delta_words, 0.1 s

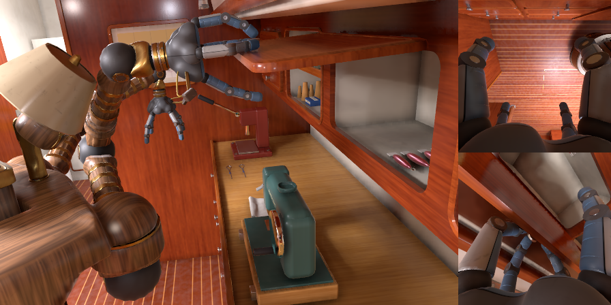R 43 47 810, 100 -5 8, -8 0 100, 42, tips 0 -26 176, 115 0 177, 0 36 174, -21 0 179. L -341 470 1640, 0 100 0, 76 0 -65, 195, tips 0 110 179, 110 0 179, 0 -110 179, -110 0 179. Camera 1618, -3 34 94, 100 8 0

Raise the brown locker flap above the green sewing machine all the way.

R left 9 away 1 open 2t500498500i500500500m501500500r501500499 L right 0 tipaway 0
